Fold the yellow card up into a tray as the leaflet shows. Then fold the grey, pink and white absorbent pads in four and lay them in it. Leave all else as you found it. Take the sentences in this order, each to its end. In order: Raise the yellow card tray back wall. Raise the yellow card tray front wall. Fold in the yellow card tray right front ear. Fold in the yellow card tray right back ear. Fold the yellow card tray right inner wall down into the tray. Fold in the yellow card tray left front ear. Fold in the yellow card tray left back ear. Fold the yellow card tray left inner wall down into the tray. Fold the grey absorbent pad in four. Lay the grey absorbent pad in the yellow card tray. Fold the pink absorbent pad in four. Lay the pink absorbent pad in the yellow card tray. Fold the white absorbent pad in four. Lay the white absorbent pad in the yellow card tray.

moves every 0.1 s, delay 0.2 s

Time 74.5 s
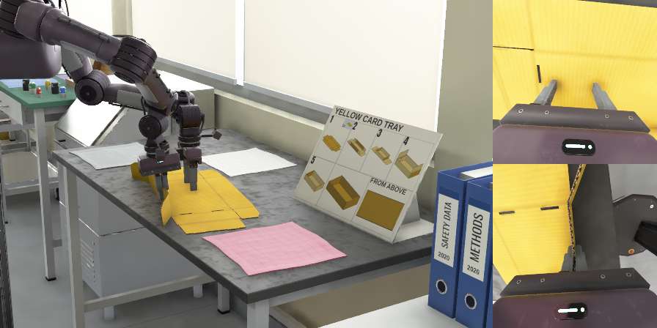C516 R444678763510599504405511469002e434570697 L459683810501600500530500405070e382611835

L500488501500507500510
L502485501500508499500
L501486500500510500504
L502488500500510500500e505497493
R498500500 L503489501500511500503e503498492
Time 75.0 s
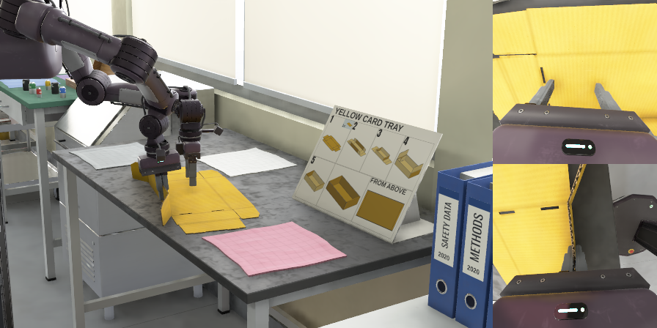C516 R444678763510599504405510469002e434570697 L460679810500600500518500402084e383611834

R496500499 L503490502500513500500e504498493
R494500498500500499500 L504490502500515500504e506497494
R493499498501500498500 L505490502500516500500e508496496
R493499498 L506491502500517500504e508496497
R493500498501499498500 L506491503500518500500e507496497
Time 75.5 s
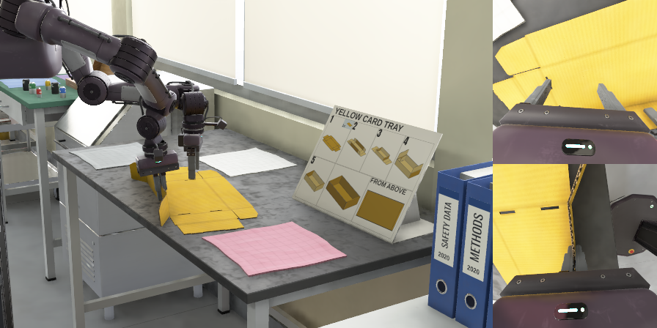C516 R443678763511599504405512469002e434570697 L462673811500600500492500400091e385611829

R493500498501500498500 L505492503500518500503e507496497
R493499499501500497500 L505492502500518500500e507496499
R494499499501500497500 L506493502500517500500e508496500
R495500499501500496500 L506494502500516499500e508496501
R496500499502500495500 L504495502500515499504e507496502
